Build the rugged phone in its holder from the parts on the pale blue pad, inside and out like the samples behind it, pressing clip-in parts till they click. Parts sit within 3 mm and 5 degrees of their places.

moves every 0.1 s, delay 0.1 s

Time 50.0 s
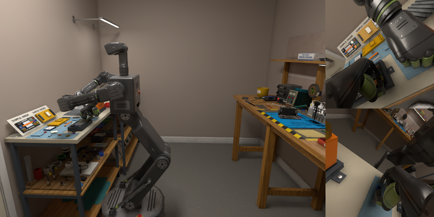C515 R349631666500600500600500494009t517530607i518564607m506543574r490540566l478539560e366551715 L349626633500600499600500497007t518469607i518437608m506457574r490460566l479461559e347576560

R501500499500497501500 L501496499
R501502499500494501500 L500494499
R501503499500495500500 L493494500501500502500
R501502499t500505500i500496501 L487495500501500504500
R501501499 L490498500
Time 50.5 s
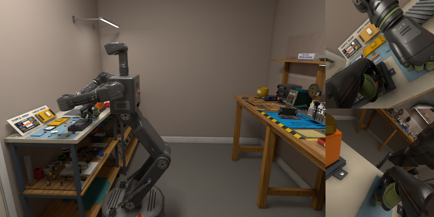C515 R349633666499600500600501500009t517530607i518564607m506543574r490540566l478539560e365551714 L346624633498600500600501497007t518469607i518437608m506457574r490460566l478461560e347576559

Ri500495500 L497501500
Ri501494500 L501504499
Ri501494500 L503505499
Rt500498499i500499499 L502505499
Rt500501498i500498498m500500498r500500498l501500499 L502506498
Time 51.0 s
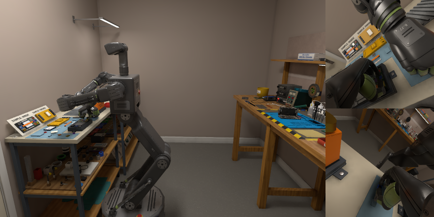C515 R349633666499600500600501500002t517533607i518558609m506543574r490540566l478539560e365551714 L345626633497600500600503497006t517468606i518437608m506457574r490460566l478461560e347576559

Rt501505496i501497496m500500497r500500497l501500497 L501507498t500502501
Ri501496497m500500497 L501509498t500502502
Rt501506497i501494497m500500497r500500497l501500497 L501511498t501503503
Rm500500497r500500497l501500497 L502511498
Rm500500497 L501511498t502504505
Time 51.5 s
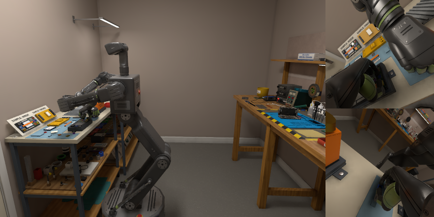C515 R349633666499600500600501500002t518534606i518559608m506544571r490540563l479539557e365552713 L345627633497600500600503497005t516467602i518437608m506457574r490460566l478461560e347577559

Rm500500497r500500497l500500498 Lt502505506
Rm500500497r500500497l500500498 Lt502505507
Lt502506508
Rm500500497r500501498l500501498 Lt503507508
Lt503507509
Lt503508509
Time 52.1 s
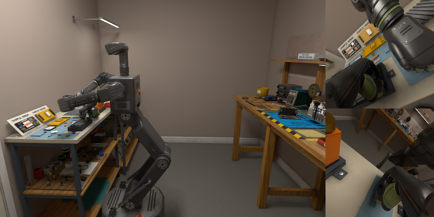C515 R349633666499600500600501500002t518534606i518559608m507544565r491540558l479540553e365552713 L345627633497600500600503497005t516467602i518437608m506457574r490460566l478461560e347577559

Rm500501498r499501499l500501499 Lt503508509
R499499500 Lt504509509
Lt504509509
Rm500501499r500501499l500501499 Lt504510509
Lt504510509
Lt504510509
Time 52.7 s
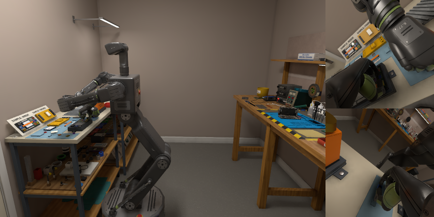C515 R349633666499600500600501500003t518534606i518559608m507545563r490541557l478541552e365552713 L345626633497600500600503497005t517467604i518437608m506457574r490460566l478461560e347577559

Lt504510509
L501510498
L500506498t504511508
L500501499
L501497499e499495502
R501497500 L502494496500502501500t503513504i500497500
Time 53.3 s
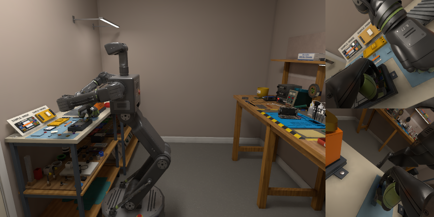C515 R349633666500600500600500500003t518534606i518559608m507545562r490542556l478542551e365552713 L344625633498600500600502497009t519471609i518437608m506457574r490460566l478461560e347576559

R501494499 L501491491500504501500
R501490497500498500500 L496490479500507501500t500507500
R501485494500495500500 L490490465500512500500t497495496
R499482488500488500500 L485492454500515500500t496491495e506485435
R497482481500478500500 L483495448499518499500t497492495e515485428
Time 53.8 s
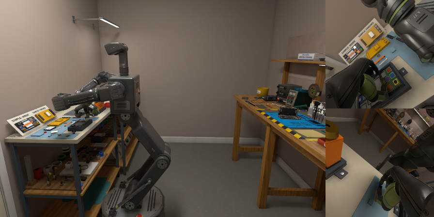C515 R349629666500600500600500504003t518534606i518559608m507545562r490542556l478542551e365550713 L342621625497600500599503486021t520482611i518434608m506457574r490460566l478461560e347572546

R496484476500471500500 L483498446499519499500e524485425
R496488474500467501500 L483500446500519499500t500498499
R496492473500465501500 L483503447500519499500
R496494472501465500500e483493461 L483506447500519500500
R496496473501465500500e486493462 L482510448500518500500
